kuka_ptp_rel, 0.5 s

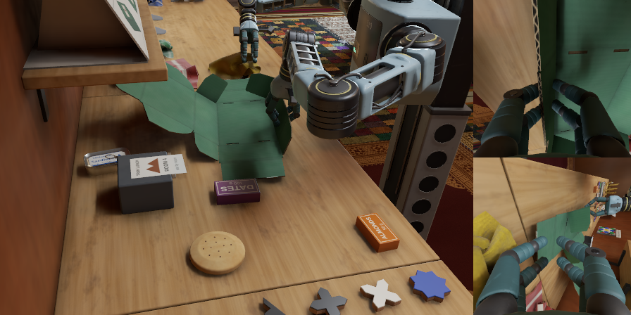R joints 65 89 -76 96 144 -79 -96, 398 -316 894, -3 82 -57, -2 57 82, 12, tips 19 -14 131, 19 14 131, -19 15 131, -19 -14 131. L joints 80 43 -85 135 -103 84 93, 333 61 854, 11 -17 -98, 99 4 11, 0, tips 19 6 130, 19 -7 130, -19 -7 131, -19 6 130. Torso joints 597. Base. Camera 486 1124 1396, -3 -85 -53, -100 2 3

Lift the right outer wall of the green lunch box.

R: PTP_REL {A1 -0.22, A2 -0.29, A3 -0.11, A4 0.70, A5 -0.41, A6 0.77, A7 0.29}
R: GRIP(12.5)
L: PTP_REL {A1 -1.15, A2 12.18, A3 7.45, A4 4.75, A5 7.26, A6 -7.71, A7 -6.96}
